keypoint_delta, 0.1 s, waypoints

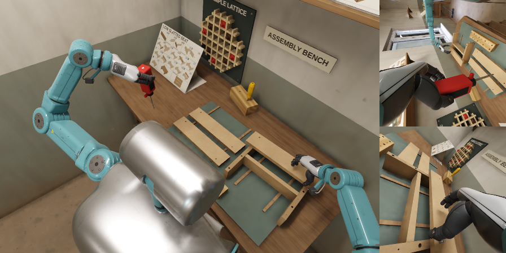R 445 807 427, 3 99 10, -19 -9 98, 72, tips 15 5 124, 23 92 126, 6 93 125. L -168 508 669, 45 62 65, -82 0 57, 36, tips 16 -21 124, 23 -72 126, 7 -71 125. Base. Camera 959, 0 77 64, 100 0 0

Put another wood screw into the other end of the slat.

R393492523493496539507501469t500518500i500481500m500480500 L500499500512500491488500507t505465487i498520494m499518493 B500500500
